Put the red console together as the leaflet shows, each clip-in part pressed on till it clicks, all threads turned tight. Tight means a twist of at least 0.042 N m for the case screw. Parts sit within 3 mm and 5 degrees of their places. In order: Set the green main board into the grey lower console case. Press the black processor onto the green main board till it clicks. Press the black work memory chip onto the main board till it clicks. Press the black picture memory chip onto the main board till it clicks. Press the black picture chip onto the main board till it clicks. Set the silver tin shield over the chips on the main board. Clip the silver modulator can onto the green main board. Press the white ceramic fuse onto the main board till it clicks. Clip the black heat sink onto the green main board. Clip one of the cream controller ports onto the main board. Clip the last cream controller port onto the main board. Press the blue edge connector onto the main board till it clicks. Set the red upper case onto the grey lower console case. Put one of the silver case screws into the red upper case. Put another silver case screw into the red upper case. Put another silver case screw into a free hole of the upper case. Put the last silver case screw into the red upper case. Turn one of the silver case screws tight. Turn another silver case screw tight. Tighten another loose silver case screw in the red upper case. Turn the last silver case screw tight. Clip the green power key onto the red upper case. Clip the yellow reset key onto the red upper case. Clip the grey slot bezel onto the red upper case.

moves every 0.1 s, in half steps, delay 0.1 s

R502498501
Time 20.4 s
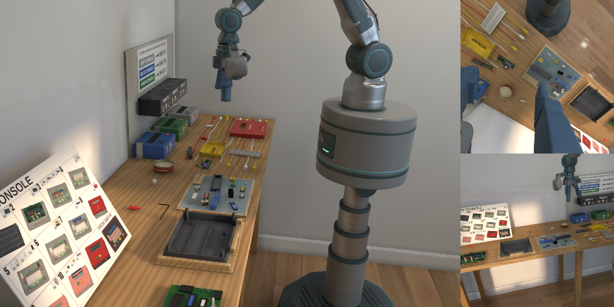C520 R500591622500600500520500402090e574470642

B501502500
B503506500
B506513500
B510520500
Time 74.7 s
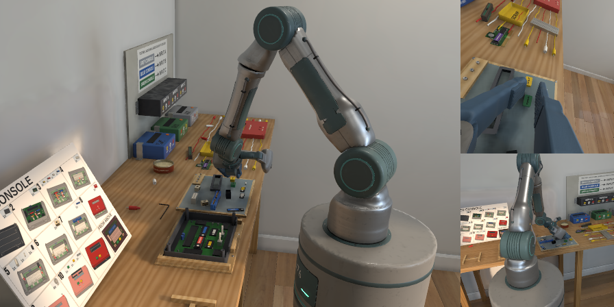C520 R512654615516565574598495483020e533524546

hold
hold
hold
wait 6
R503504499
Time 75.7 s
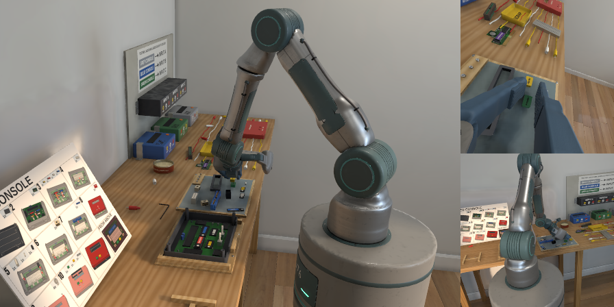C520 R512654615515564575599495485020e532525546

R502512501500502500500
R502516501
R501516498
R501516498
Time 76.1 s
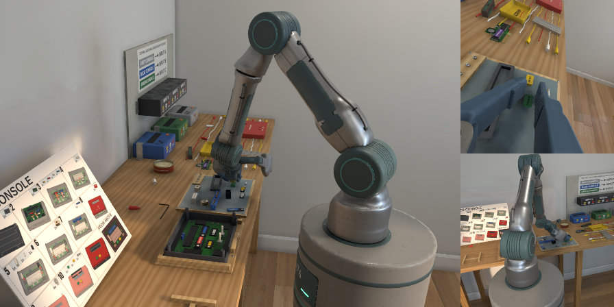C520 R512658616516564575598495484020e530527548

R501514498
R503508499
R500502500
hold
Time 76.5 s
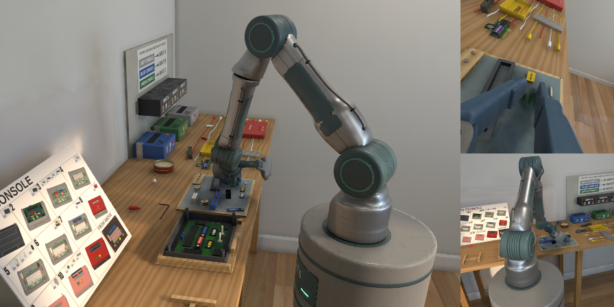C520 R512660616516564575598495484020e528529549

hold
hold
hold
hold
R500502500499500502490
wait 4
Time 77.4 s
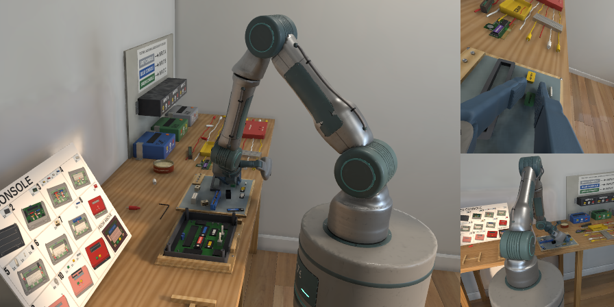C520 R512660616516564575598495483017e528529549

hold
hold
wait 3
R500492500
R502482496
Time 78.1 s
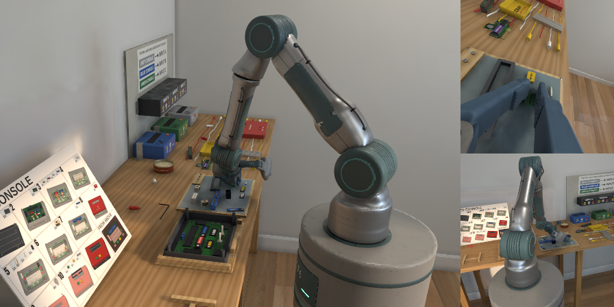C520 R511660616516564575599495484014e528529548

R508468484
R512464466
R516468437
R522478415
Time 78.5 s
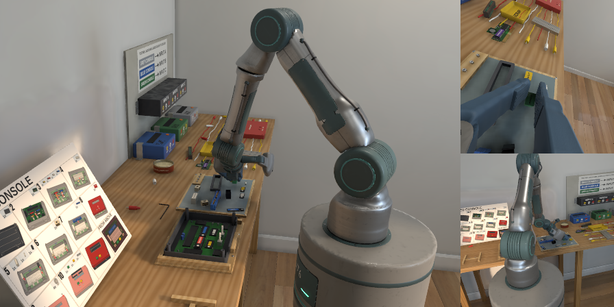C520 R513654609515565575599495484014e532523542

R524486405
R525492408
R521506422
R518520438
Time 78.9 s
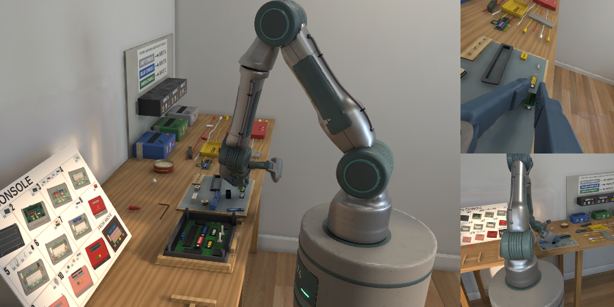C520 R518652590515564575599495484014e532519531

R512532464
R508534482
R503528493
R502518496
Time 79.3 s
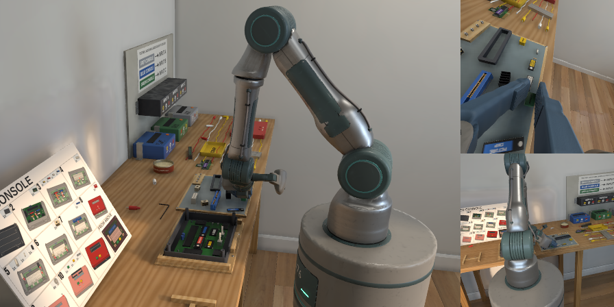C520 R519659585516564575599495484014e525524531

hold
hold
R503502499500500500510
R503502499500500500505
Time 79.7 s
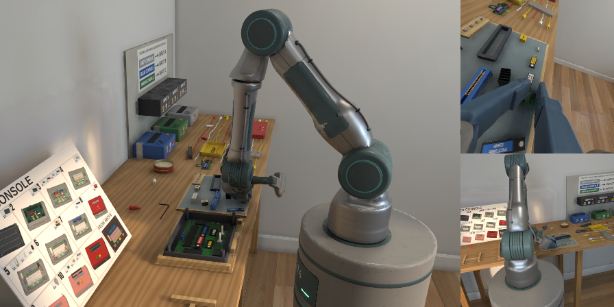C520 R519660585516564575599495484015e524525531

hold
hold
hold
hold
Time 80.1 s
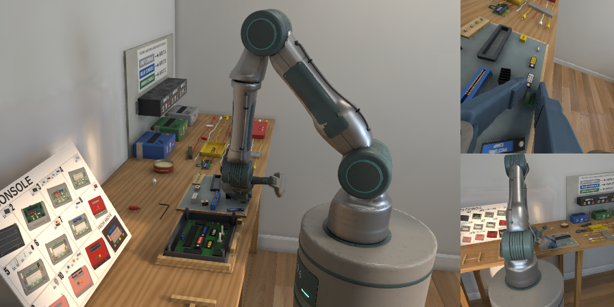C520 R519660585516564575599495484019e524525531

hold
R503500499
R503498497
R503490497
R504480500
R504466502500506500500
R504460506500514500500
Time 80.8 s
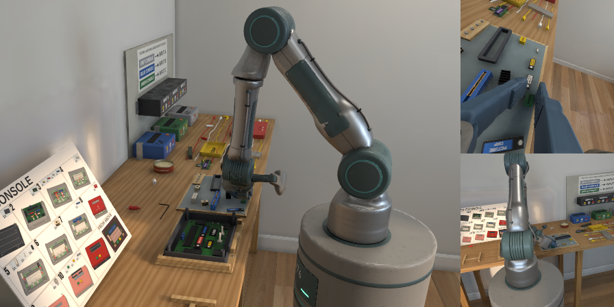C520 R520657585517564575598495482019e527522530

R501462512502524501500
R502470514503532499510
R502476514503536497500
R503482512503536499500
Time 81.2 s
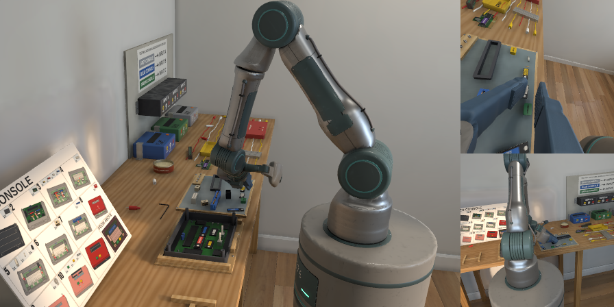C520 R520650588533563570592495462029e530520530

R503484512503536499500
R502486514503538499500
R502488514503538499500
R503490512503536499500
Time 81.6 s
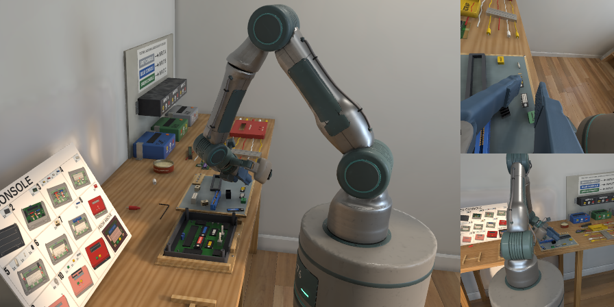C520 R520648591551562559578495438029e527523534

R503492512504536500500
R503494512503536499500
R503494512503536499500
R501494512503536499500
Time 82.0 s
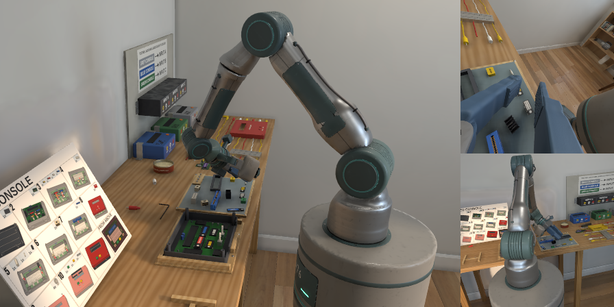C520 R520647594566561545559495419029e525528540

R501494512504536500500
R501494512503536499500
R502496510503536499500
R501496512503536499500
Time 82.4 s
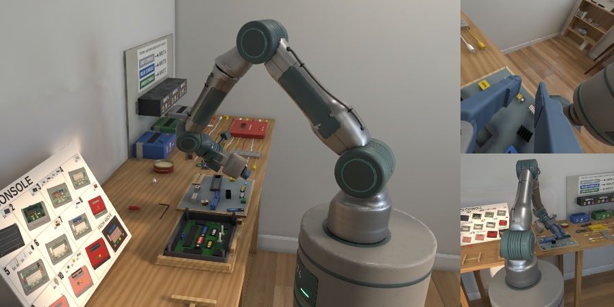C520 R520646596576560527535497407029e523533547

R501498512503536499500
R499500511503536499500
R500502509503536499500
R500506509503536499500
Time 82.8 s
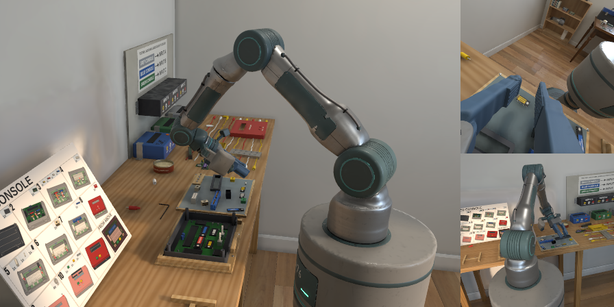C520 R519647599581559506509498400029e521540555

R499510511503534499500
R500516509503532499500
R500524504502524501500
R501528503502514501500
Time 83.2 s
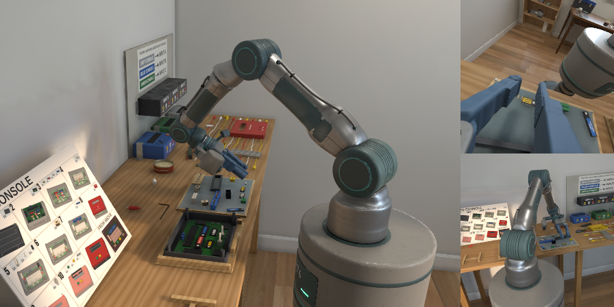C520 R519650601580559489487500401029e521547563

R502518501
R503506499
hold
hold
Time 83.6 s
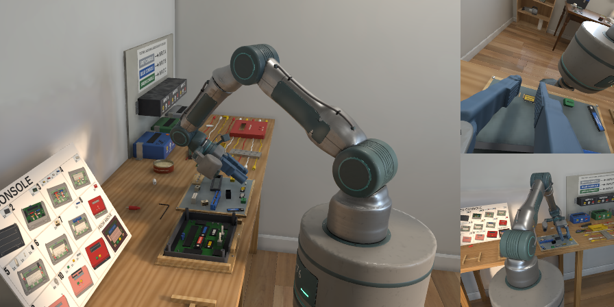C520 R519653601580559487484500401029e520549564

hold
hold
hold
R503496499
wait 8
R504506502500500500483
R505516503
R505520504
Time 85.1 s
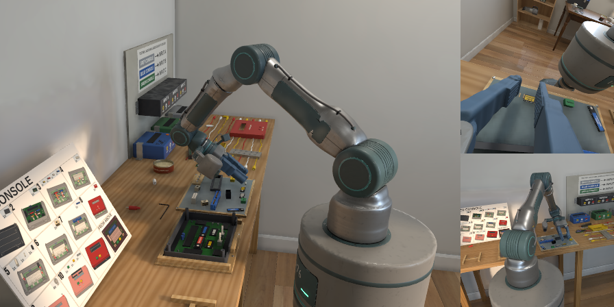C520 R519654601580559488484500401029e520550565

R503518503500502500500
R504516502
R503512499
R503508499
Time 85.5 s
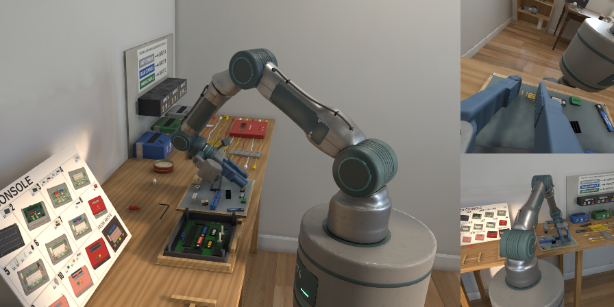C520 R519658602580558487483500401016e519553566

R501504498
R495504496
R488504492
R480504491
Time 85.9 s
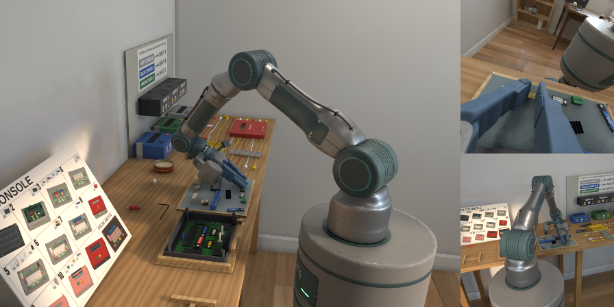C520 R519659602580558487484500401012e518554566

R478504490
R480504491
R485504491
R492504494
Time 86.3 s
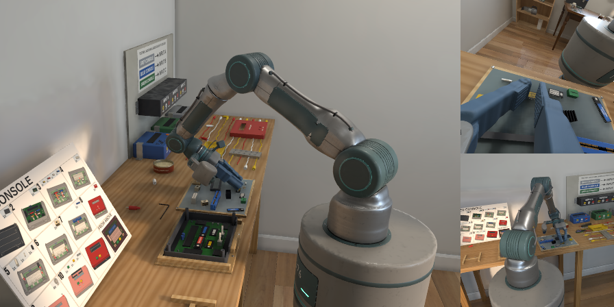C520 R514659600580558487484500401012e516556565

hold
R499498497
R498492495499500502517
R499482488
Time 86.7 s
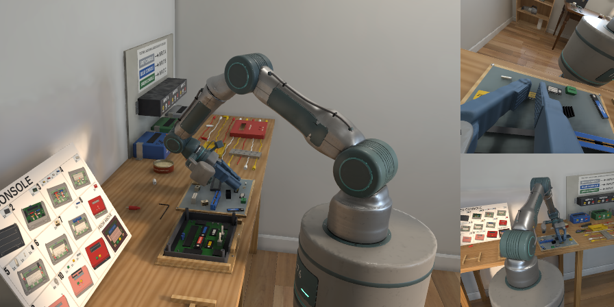C520 R513659600580558487484500401012e516556565

R499472482
R501478487
R503490495
hold
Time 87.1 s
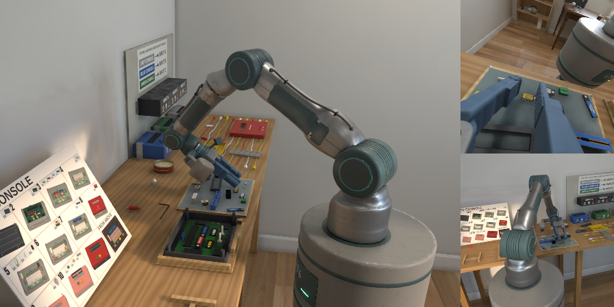C520 R513655597580559487484500401029e517552563

hold
hold
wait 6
R506488492495500502507
R510480487489500504500
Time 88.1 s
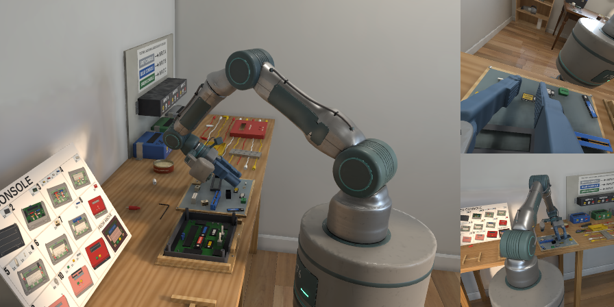C520 R513655597580558486484499401029e517552563

R512488488488500503500
R509502491490500502500
R505506494
hold
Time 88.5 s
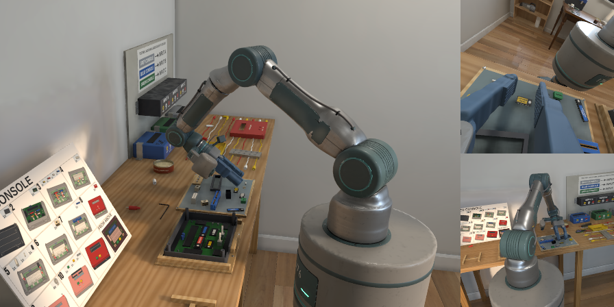C520 R515654596579559482484491402036e518551563

hold
hold
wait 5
R501510498
R499524497
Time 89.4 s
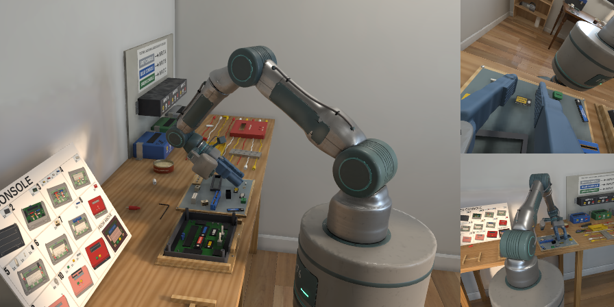C520 R515654595579559482484491402036e518551563

R499528497
R501522498
R503514499500500500500
R504506502
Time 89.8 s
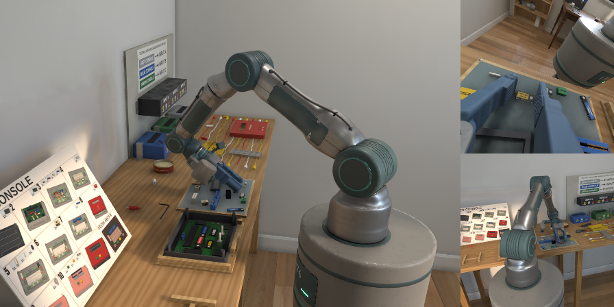C520 R514660595579558482484491402036e516555564

hold
hold
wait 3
R503502499499498502491
hold
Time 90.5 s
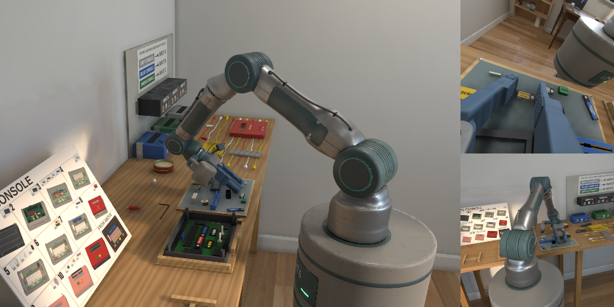C520 R514660595579558482484492402035e516555564

R503502499497500501500
R502500496
hold
hold
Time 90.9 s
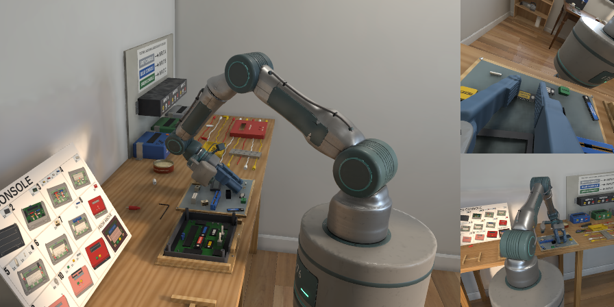C520 R514660596579558482484492402030e516555565

R502490496
R502478496
R501460494500500500500
R500444485
R495436458
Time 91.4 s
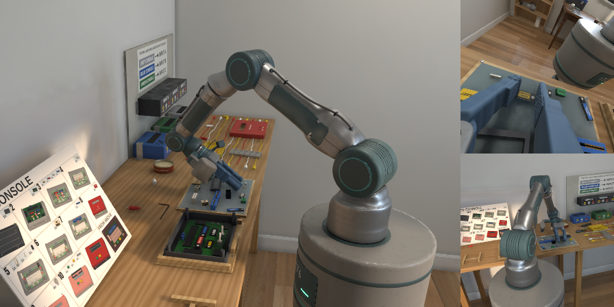C520 R514655595579558482484491402030e518550562

R487436432
R482454410
R478472400
R478486395
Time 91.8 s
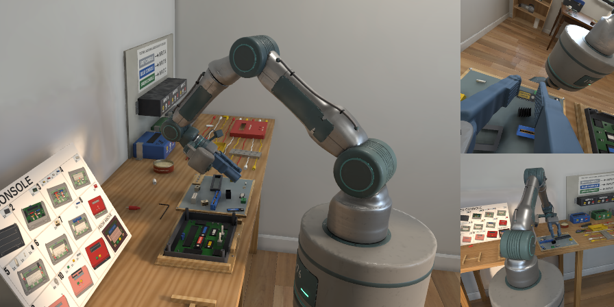C520 R511644580579559483485492401030e518540551

R476490394
R479494393
R479494393500502500500
R477494392
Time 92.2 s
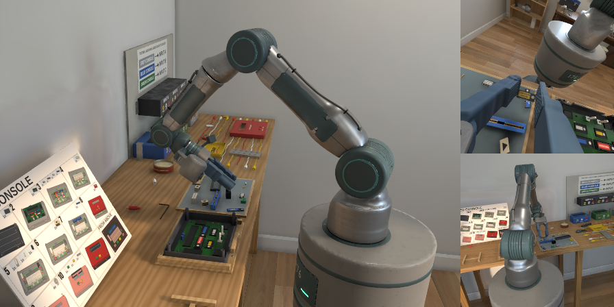C520 R506642558580558483485492401030e516536539

R477492392
R477492392
R477494392
R477496392
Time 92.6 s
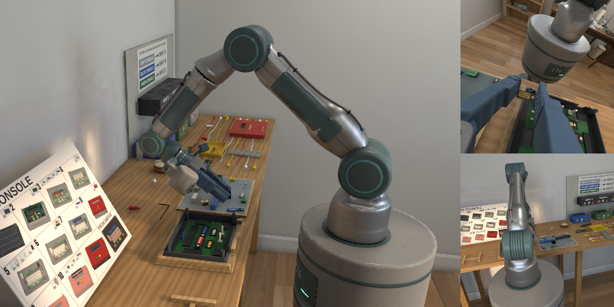C520 R502641535580558483485492401030e513534527

R478500395
R480508405
R483520417
R487534437
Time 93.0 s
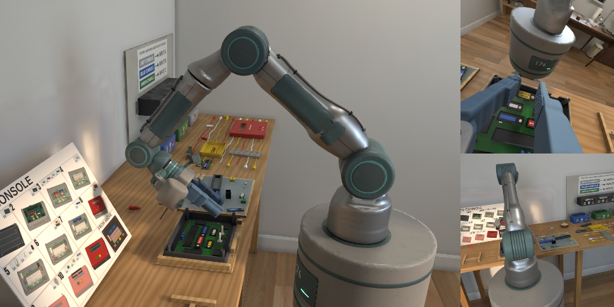C520 R497642515580558483485492401030e510535516

R492544456
R496546476
R499542488
R500526496
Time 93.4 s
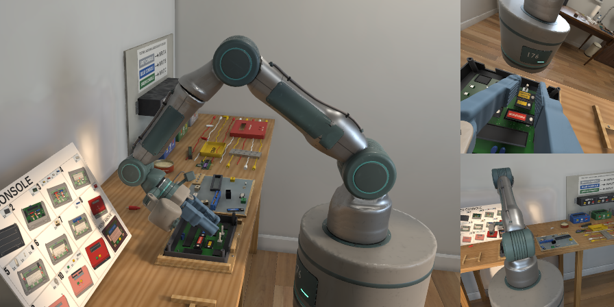C520 R496651507580558482484492402030e505541514

hold
R503498499
hold
hold
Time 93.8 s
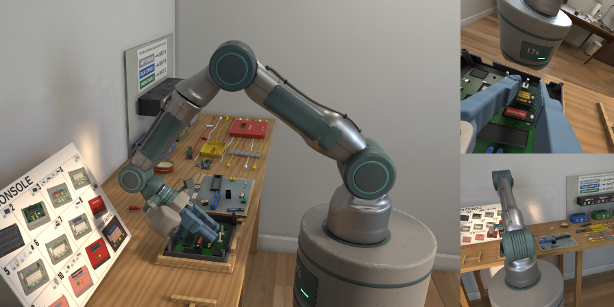C520 R495654506580558482484492402030e505542514

hold
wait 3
R502508501
R500516500501500503500
R500518500
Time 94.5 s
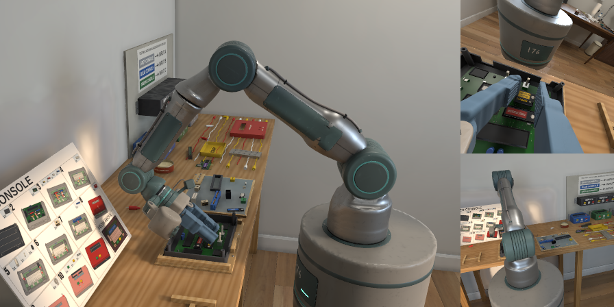C520 R495656507579558482484492402030e504543514

R503512499
hold
R503500499500500500510
R503500499500500500505
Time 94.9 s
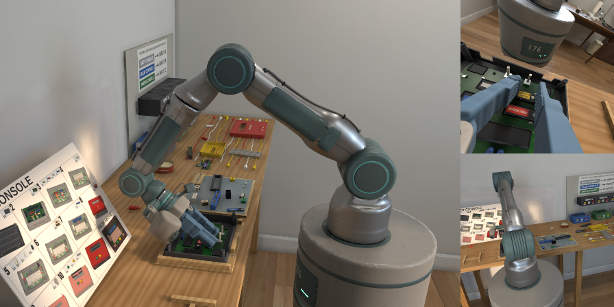C520 R495657507579559482484492402030e503544514

hold
hold
hold
hold
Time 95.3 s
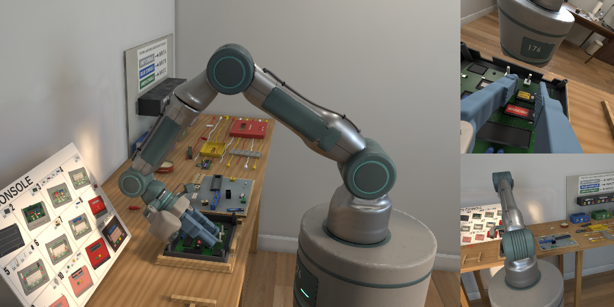C520 R495657507579558482484492402035e503544514

R503498499
R501490498
R501482498
R503482499
R502488501502500501500
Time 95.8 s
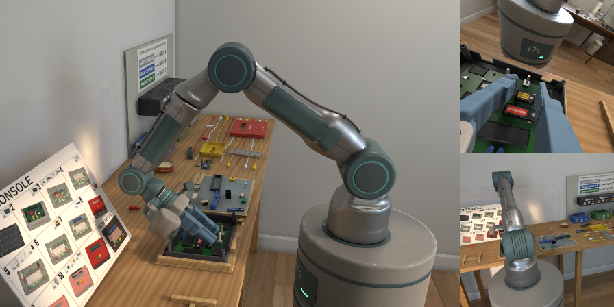C520 R495655506579559482484492402035e504543514

R499492517510500498500
R495494529517500497500
R496500522
R500506509504500500500
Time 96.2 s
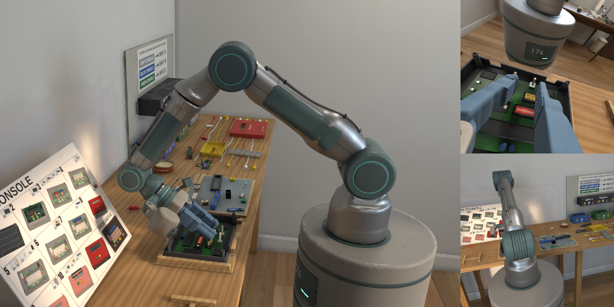C520 R494654511580559487484500401035e504543514

R502510501
R503510499
R503510497
R506512496
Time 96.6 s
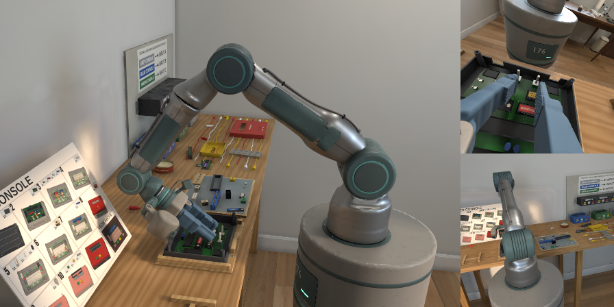C520 R494656511580559487484500401035e503544515

R506514496
R505512498
R505504498
R503498497
R503488495
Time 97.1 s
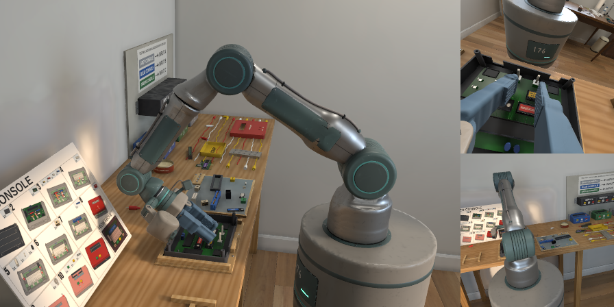C520 R494656511580559487484500401035e503544515

R502478492
R501480494
hold
hold
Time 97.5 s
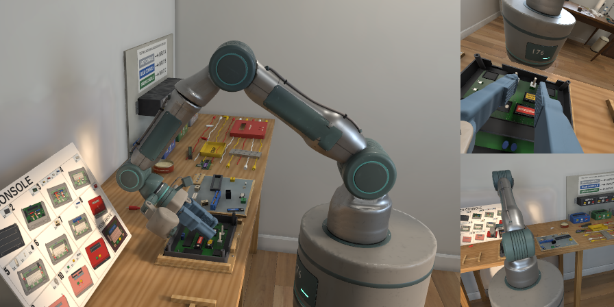C520 R494653510580559487484500401035e504542514

hold
R503488499
R503476499
R506462507
R510454522500500500495
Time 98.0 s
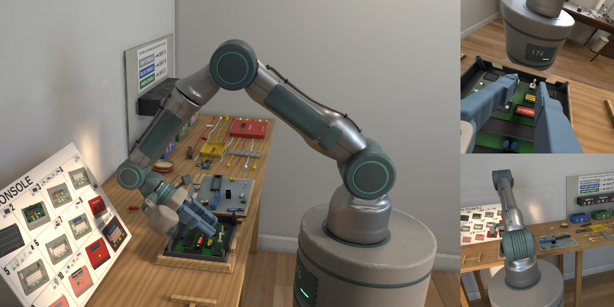C520 R494651510580559487484500401035e506540514

R520460551
R530474578
R535490596501502498500
R533500599
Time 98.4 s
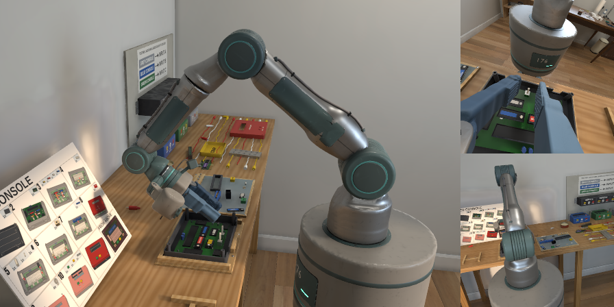C520 R498644523580559487484500401030e511535522

R535508600
R536508598
R536508598
R536508598502500501500
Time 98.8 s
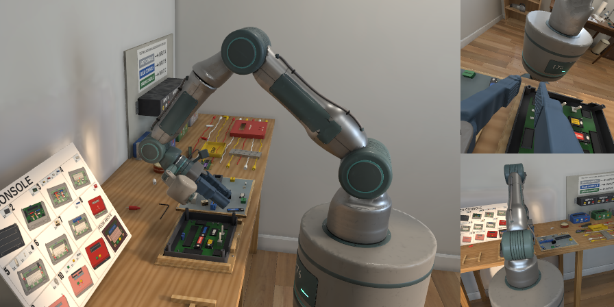C520 R505645544580559486482500402030e514536534

R535508600
R535508600
R536508598
R534510597
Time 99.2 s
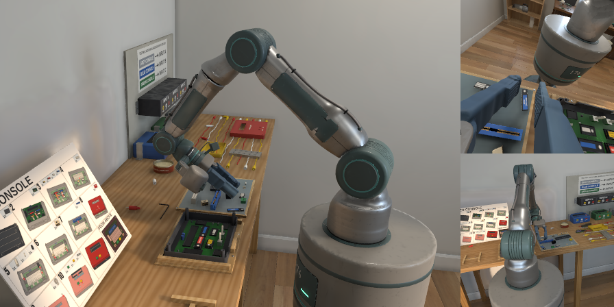C520 R512647565579559485482500402030e517538547

R534512593
R529514584
R522520561
R514524537
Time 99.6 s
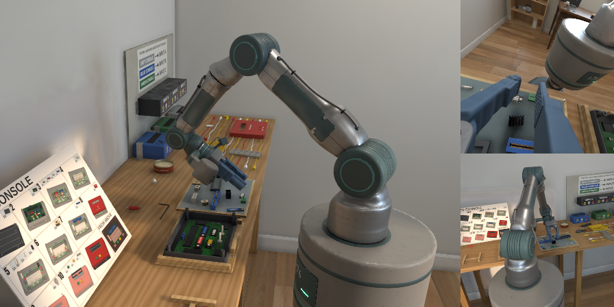C520 R518650584579559485482500402030e520543557

R507516514500500500500
R503504503
hold
hold
